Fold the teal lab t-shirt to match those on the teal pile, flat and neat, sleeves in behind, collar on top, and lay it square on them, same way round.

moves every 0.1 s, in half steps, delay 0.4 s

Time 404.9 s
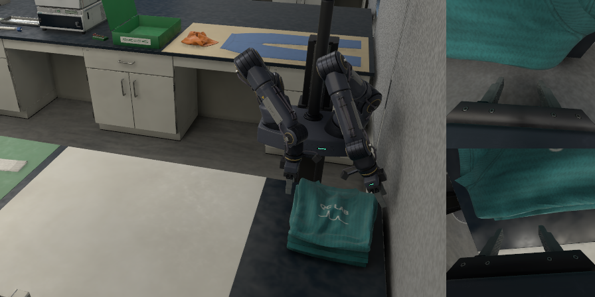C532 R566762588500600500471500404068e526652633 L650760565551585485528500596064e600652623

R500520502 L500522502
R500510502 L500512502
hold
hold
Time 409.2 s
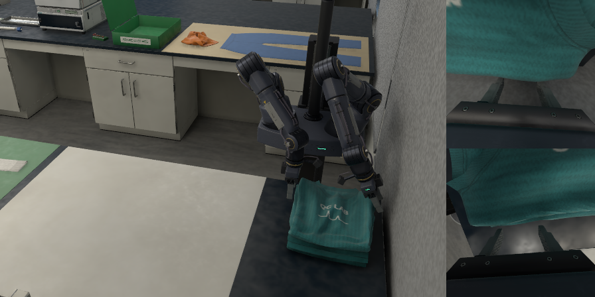C532 R567762587500600500472500404068e528653632 L647762565550585485529501596064e598654623

R511442483 L468440494504500511500e529460523
R516442480500500500507 L460438492505500515512e535460519
R519442476 L453438491506500519500e542460518
R519442474500500500506 L451438492506500521507e546464513
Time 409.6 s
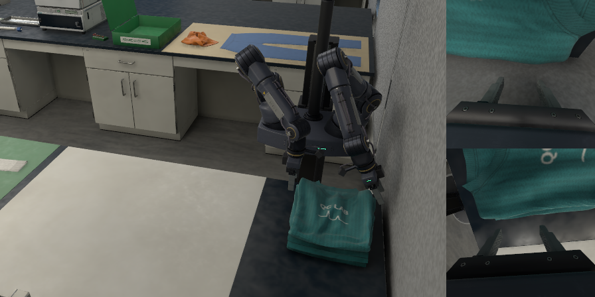C532 R568751585500600499471500404078e527648636 L645750564548586485529501596072e602646628

R521440471 L455438489507500523500e545468509
R521440471500500500505 L458438486506500521506
R521444473 L462442485506500521500
R519446474500500500505 L467446486506500521504
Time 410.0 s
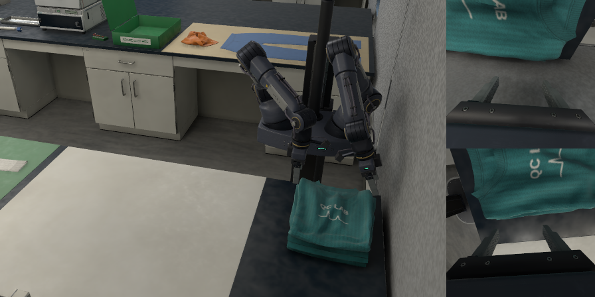C532 R572738580501600500472500404091e529646637 L635737562536592489529500596091e611637632

R518450476 L473450487504500520500
R518454478500502500504 L477456488504500518504
R516458480 L479462488506500517500
R514462481 L479466488505500515500
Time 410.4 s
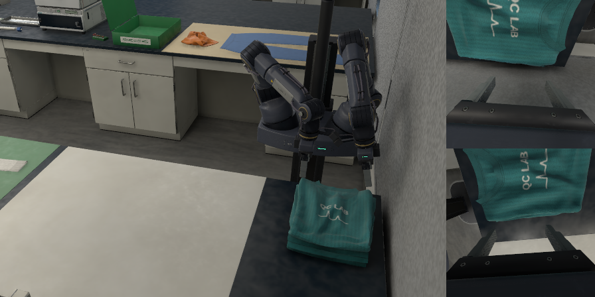C532 R576726573501600500471500404101e533646636 L627725559521598494529500596101e620632633

R513466483 L482468489503500514500
R511472485498500500505 L486472493502502512505
R510474488 L488476492504500511500
R508478490500500500500 L488480492504500509500
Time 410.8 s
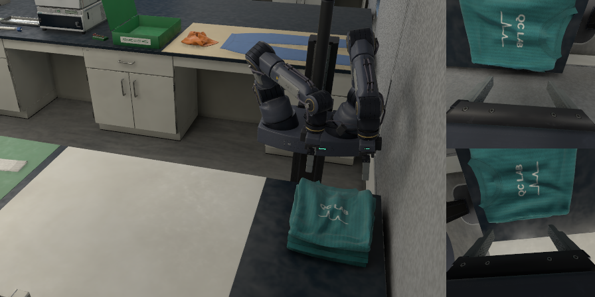C532 R579717568501600500471500404105e538646634 L622716556509600497529500596105e625631631

R505486495 L493488497501500506500
hold
hold
hold
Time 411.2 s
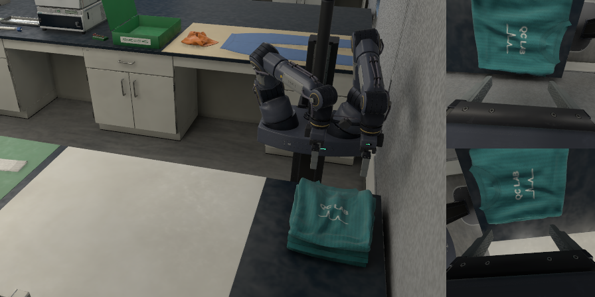C532 R581711565501600500471500404110e541647633 L619711553501600500529500596110e628631629

R500498502
hold
R500504502500500500497 L503504504500500498500
R500512502 L506512509499500496500e486502503
R502520502500500500493 L509520513498500492494
R502524502 L511524514496500491500
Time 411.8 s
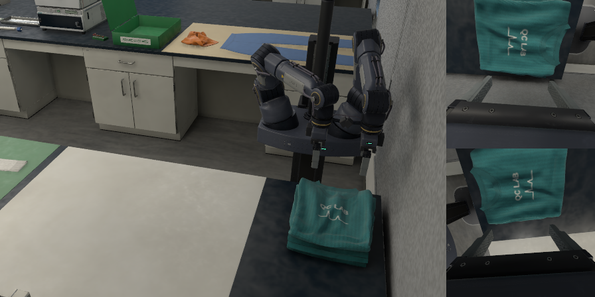C532 R582711565501600500471500404110e541647632 L619711553500600500529500596110e629631629

R502530502498500500496 L513528516496500489490
R502534502 L514532518496500489500
R504538499500498500494 L516538519495500487485
R504544499 L519544521495500485500
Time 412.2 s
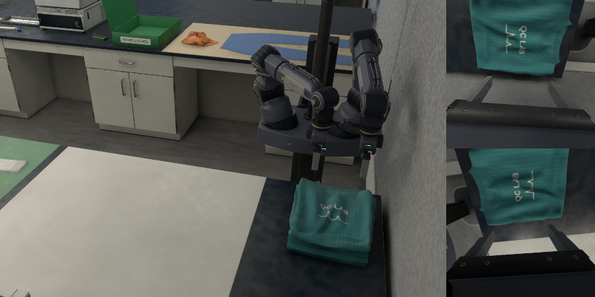C532 R582715564501600500471500404103e541648631 L621715555505600498529500596110e626631630

R504552501500500500493 L521550524497500484495
R504556501e496524482 L524556526497498484500
R504558501500500500493 L524558526495500487494
R504558499 L524560526495500487500e465518497
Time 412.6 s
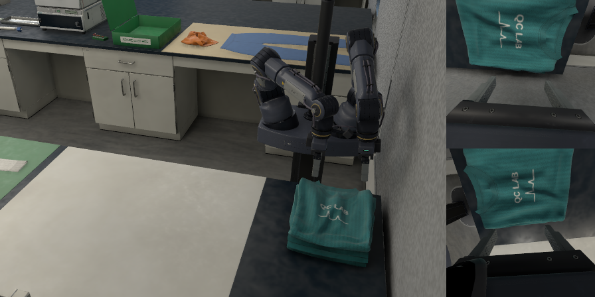C532 R583722564500600500471500404093e541650630 L624722558513599495529501596095e624631632

R504560501500500500493 L528560527496500489495e464522493
R504560501 L528560527496500489500
R504556501498500500495 L526554525498500490497
R503554504 L523554524498500492500
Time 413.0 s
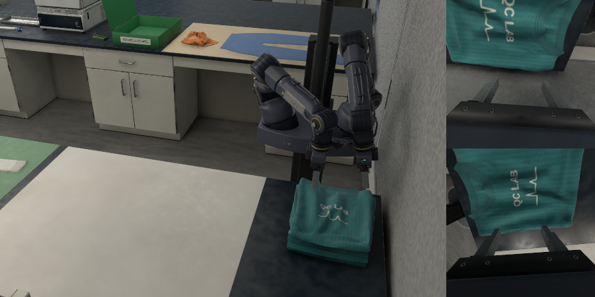C532 R584736564500600500471500404079e541655626 L629736564525597492529500596084e616634632

R500548502 L518548517
R500544502 L510544510
R500540502 L505538505
R500536502 L501534504
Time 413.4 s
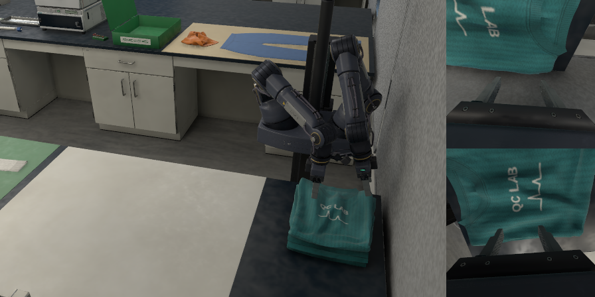C532 R585749563500600500471500404067e542660623 L635749569532594490529500596076e610639630

R500530502 L498530502
R500526502 L498526502
R500518502 L500518502
R500508502500500498497 L500506502500500498497
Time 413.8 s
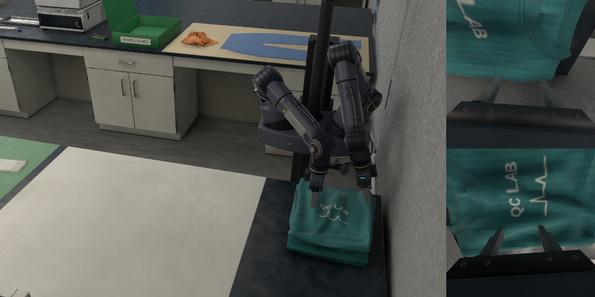C532 R585758563500600499471500404067e543664620 L637758570532594490529500596076e609643626

L500500502
hold
R500498502500500500496
R500498502500500500509
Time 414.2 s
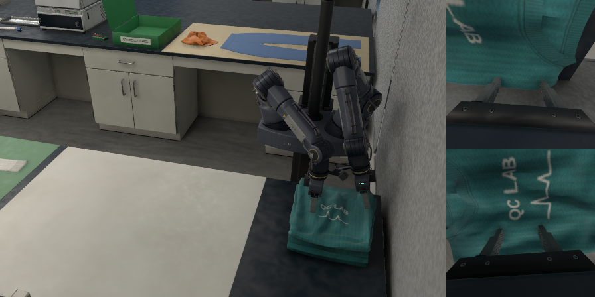C532 R585762563500600499471500404067e543667619 L636762570532594490529500596076e607645623

hold
hold
L500498502498500500503
R500500502 L500500502
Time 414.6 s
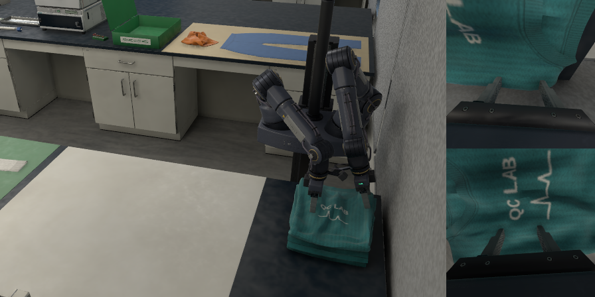C532 R585763563501600500471500404063e543667619 L636762570533594490529500596073e607645623

R500502502
R500504502 L500502502
L500502502500500500497
R500504502 L498504502
R500504502
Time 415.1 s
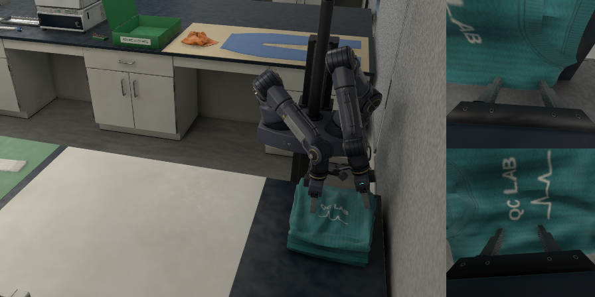C532 R585763563501600500471500404066e543667619 L636762570533594489529501596076e607645624

R498504502 L500502502500500500509
R498502502 L500502502
R500504502 L500502502
L500502502
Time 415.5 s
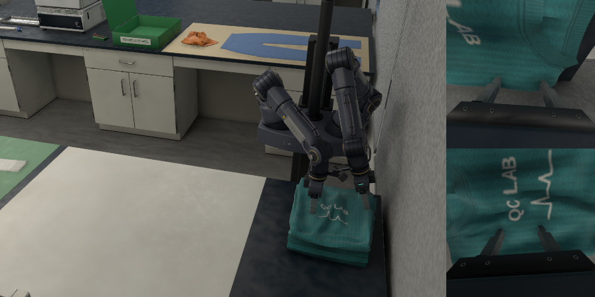C532 R585764563501600500471500404066e543667619 L636763570533594490529501596076e607646623

L500502502
R500500502 L500502502
L500502502
R500502502 L500502502
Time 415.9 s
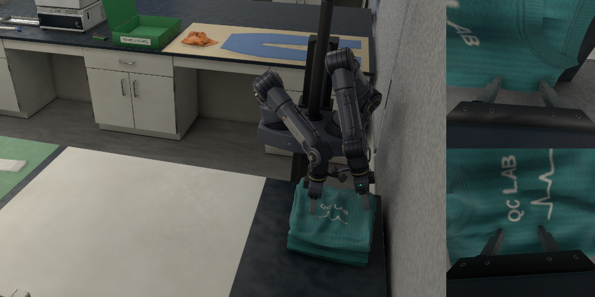C532 R585765563501600500471500404066e543668619 L636764570533594490529501596075e607646623

L500502502
R498502502 L500504502
hold
hold
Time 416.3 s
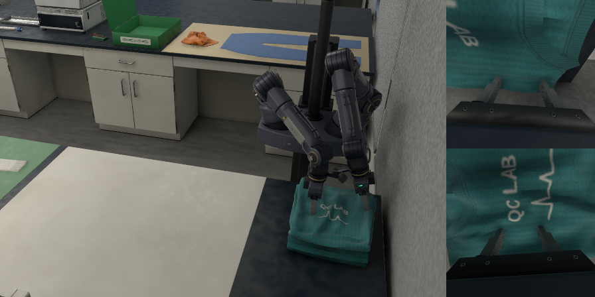C532 R585765563501600500471500404066e543668619 L636765570533594490529501596075e606647622

hold
R500490502 L500488502
R500478502500500502500 L500478502
R502470502 L500470502
R502466502 L498466502
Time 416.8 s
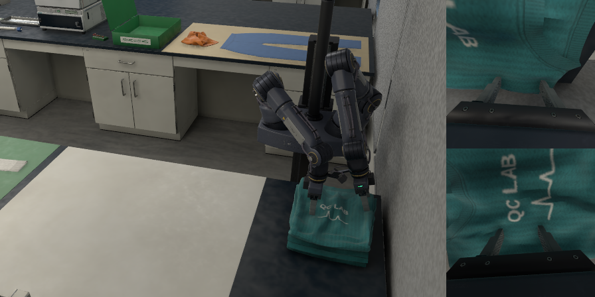C532 R585765564501600500471500404066e543668618 L636765570533594490529501596075e606647622

R500462502 L496462503502500500500
R498458502500500502500 L496458503
R497454507 L489454498501500504500
R495450515 L480452494501500506500
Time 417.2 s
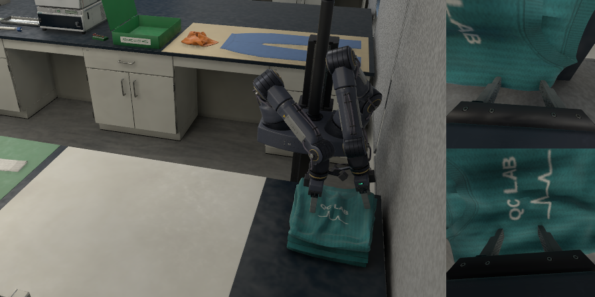C532 R585761563500600500471500404066e543665620 L636761570533594490529501596075e608644625

R491452526 L467450486504500509500
R487452535 L455450481505500513500e522484506
R486454542 L448456476506500517500e520490498
R486460544 L442462477506500519500
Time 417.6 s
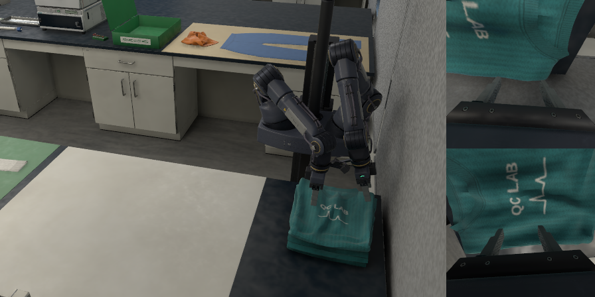C532 R584752564499600500471500404066e542660623 L635752569531595491529500596075e612638629

R488470539 L445470479504500520500
R489476535500500500497 L447476482504500518500
R492482530 L454482487505500515500
R491486526 L457486488505500513500
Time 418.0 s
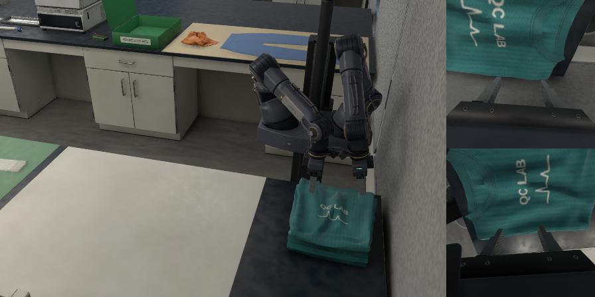C532 R582742572499600500471500404066e538651630 L625742565521598494529499596075e616635630

R493490524 L459490488503500514500
R494492522500500500497 L463492491502500512500
R497494517 L470494494502500510500
R497496513 L474496495502500508500
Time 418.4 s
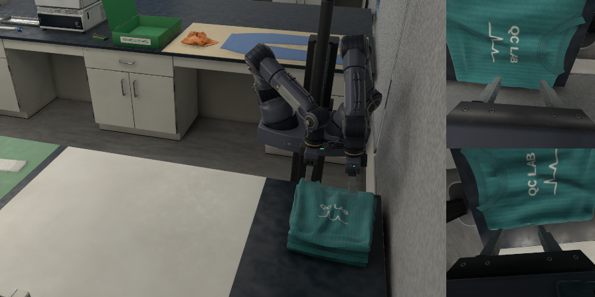C532 R580737578499600500471499404063e535646635 L614737561509600498529499596075e619636627

R498498509 L485498497
hold
hold
hold
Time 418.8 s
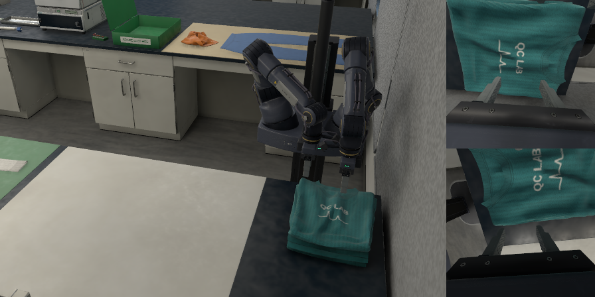C532 R579736582499600500471499404060e534644637 L606736559501600500529500596075e620637625

R502508510500500500496 L501510504500500502497
R504518520500500500490 L499522506500500502494e489510494
R507528525 L498534509e484514493
R508536529500500500485 L496540511500500500491
R508546529 L500550510
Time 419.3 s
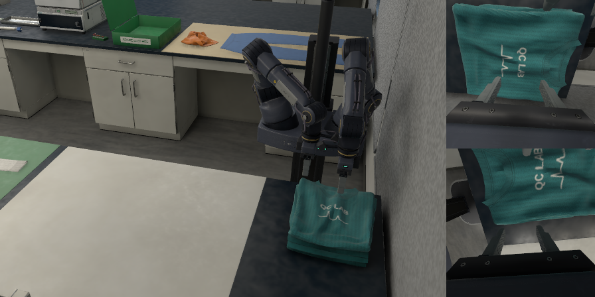C532 R578736583499600500471500404060e534644638 L605736559500600500529500596075e620637624

R508552527500500500495 L500556508
R506558521 L499560506
R503558514 L499554504
R502552508 L501548504
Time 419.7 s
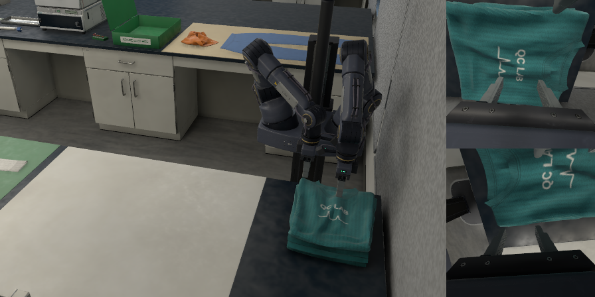C532 R580743588499600500471500404045e534645637 L605744560499600501529500596066e617640622

R501546506 L500542502
R501536504 L500532502
R500528502 L500524502
R500514502
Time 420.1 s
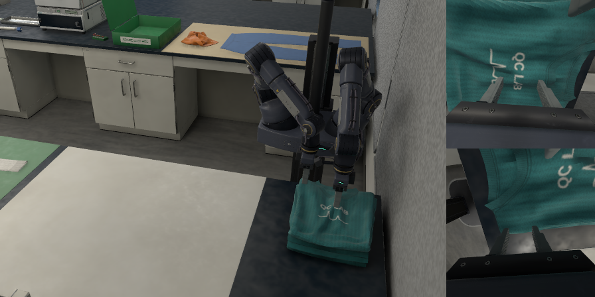C532 R581756591499600500471500404044e537649632 L604757561500600501529499596066e615645617

R500504502 L500502502
hold
hold
hold
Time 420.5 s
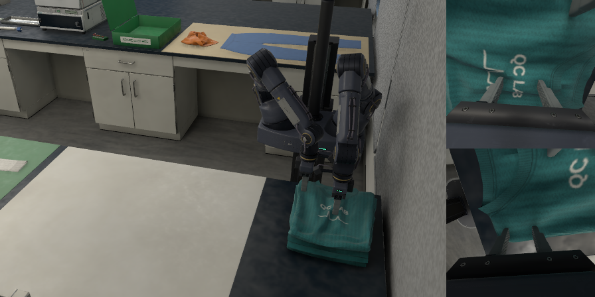C532 R581763592499600500471500404044e538652630 L605763561499600501529499596066e614648614

hold
R500500502 L500500502
R500502502 L500502502
R500504502 L500504502
R500504502 L500504502
L500502502
R500502502 L500502502
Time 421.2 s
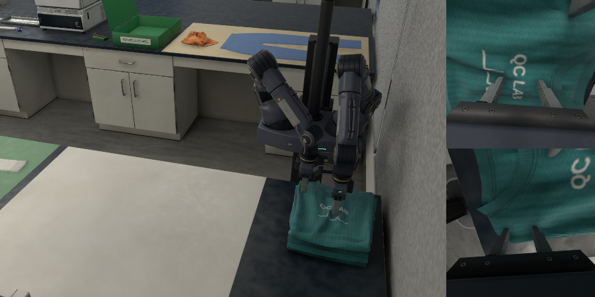C532 R581764592499600500471500404044e538652629 L605764561499600501529500596066e614648614

R500504502 L500502502
hold
R500502502 L500500502
R500502502 L500502502
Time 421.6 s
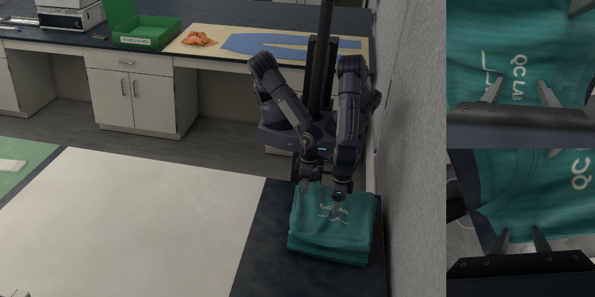C532 R581765592499600500471500404044e538652629 L605764561499600501529500596066e614649614

R498502502
R498502502
L500500502
hold
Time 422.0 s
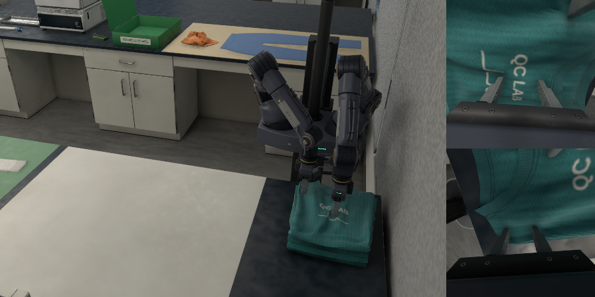C532 R581765592499600500471500404044e538652629 L604765561499600501529500596066e614649614

hold
R500490502 L500490502
R500478502 L500480502498500498500
R500470502 L500472502
R500466502500498498500 L500468502
R500462500 L500462500
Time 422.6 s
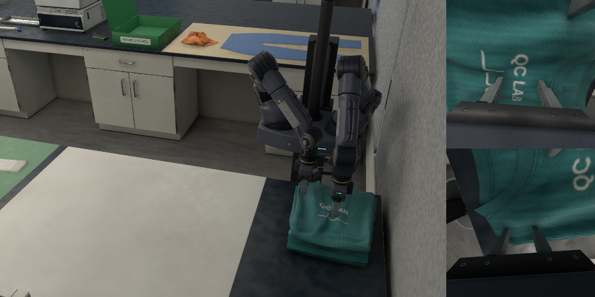C532 R581766592499600500471500404044e538652629 L604765561499600501529499596066e614649614

R500458500 L500458500
R502452500 L500454500
R502448498500500500510 L502450502500500500507
R502444489 L508446498
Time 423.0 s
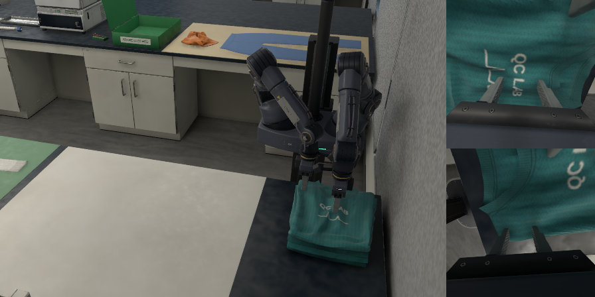C532 R581759592500600500472500404044e536649632 L605759561500600500529500596066e615645617

R501442477500500500525 L513442495500500500517e512480518
R501440467 L521438492
R500438459500500500538 L525436491500500500517
R501438457 L527438490
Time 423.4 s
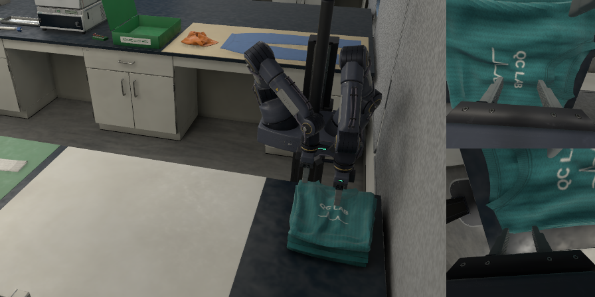C532 R581749591500600500472500404044e535645636 L605749561500600500529500596066e618640621

R502438459500500500540 L525438491500500500506
R502442461500500500540 L523442491
R503446463500500502534 L521446492500500500505
R503450467 L519448492e507492507
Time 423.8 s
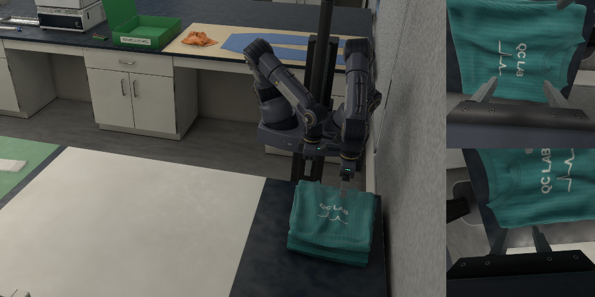C532 R581738585500600500472500404044e535644637 L609738559500600500529500596091e622637624

R502454469500500500511 L517454492500500498503e505494505
R500458471 L513458493e509496502
R501464475498502500504 L513464495500500500503e510498500
R502470479 L514468497
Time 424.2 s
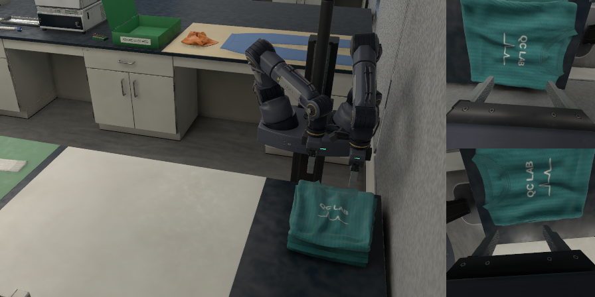C532 R581724575500600500472500404098e538644636 L614724556500600500529501596102e628632627

R500474482500500500500 L510474498
R499476484 L507476496
R500480488 L505480497
R501488494 L504486499
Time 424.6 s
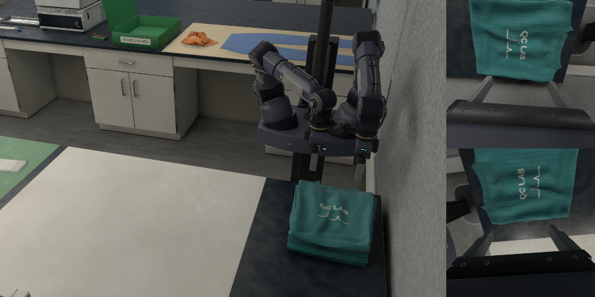C532 R582716568500600500471500404107e541646634 L617716554500600500529500596108e630631628

hold
hold
hold
hold
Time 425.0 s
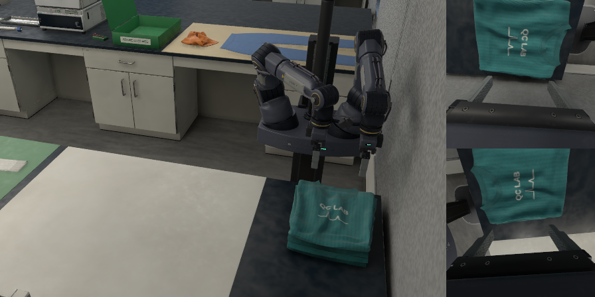C532 R582711565500600500471500404107e542647632 L619711553500600500529500596108e631631628

hold
R498496502
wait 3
R493506506499500496500
R488514511496500491500
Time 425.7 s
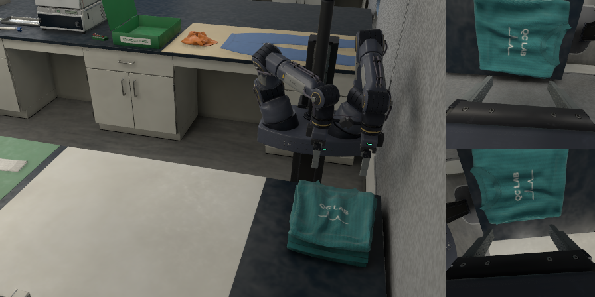C532 R582711565500600500471500404107e542647632 L619711553500600500529500596108e631631628

R482518514495500487500
R480518514495500485500
R478522515495500485500
R479524517494500483500
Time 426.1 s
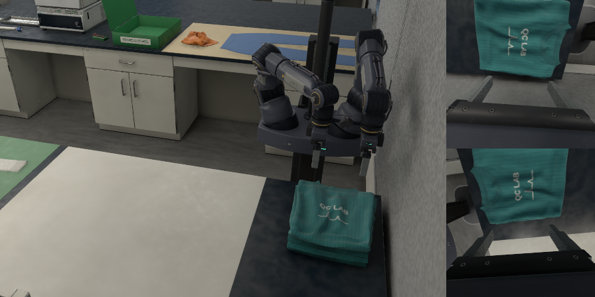C532 R581712565502600500471500404107e539646634 L619711553500600500529500596108e631631628

R477530517496500478500
R473534520495500476500
R471538520492500473500
R474540522490500471500
